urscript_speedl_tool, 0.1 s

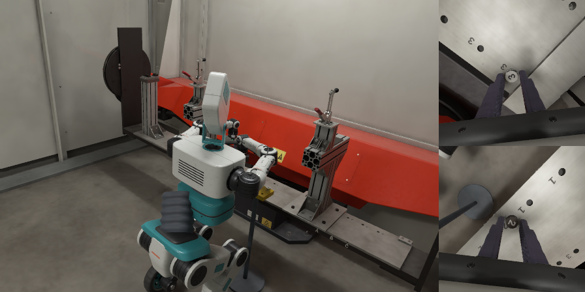R 196 997 1776, 0 100 0, 10 0 99, 30. L 149 996 2039, 0 100 0, -99 0 -12, 30. Base. Camera 1043, 3 41 91, 100 -7 0

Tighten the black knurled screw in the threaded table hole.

speedl(in_tool([-0.001, 0.004, 0.015, -0.03, 0.00, -2.24]), a=5) # right
rq_move(196) # right
speedl(in_tool([0.001, -0.002, 0.012, -0.01, 0.00, -2.24]), a=5) # left
rq_move(196) # left
set_base([0.000, 0.000, 0.00])
